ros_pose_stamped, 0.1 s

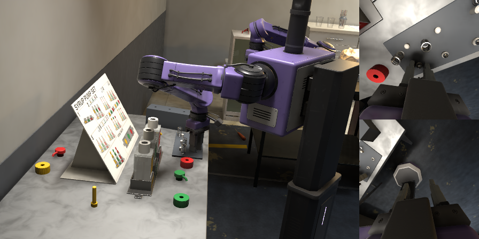R 339 -269 263, 0 0 -100, -2 -100 0, 52. L 342 103 27, 0 0 -100, -2 -100 0, 26. Base. Camera -546 1338 705, 58 -73 -35, -76 -64 8
right_pose: {position: {x: 0.3395, y: -0.2692, z: 0.2628}, orientation: {x: 1.000, y: -0.008, z: -0.001, w: 0.000}}
right_gripper: {position: 0.0520}
left_pose: {position: {x: 0.3419, y: 0.1031, z: 0.0268}, orientation: {x: 1.000, y: -0.009, z: 0.000, w: 0.001}}
left_gripper: {position: 0.0258}
base: {forward: 0.0000, left: 0.0000, turn_left: 0.000}

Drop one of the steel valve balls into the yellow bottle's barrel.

left_pose: {position: {x: 0.3418, y: 0.1030, z: 0.0266}, orientation: {x: 1.000, y: -0.009, z: 0.000, w: 0.000}}
left_gripper: {position: 0.0006}
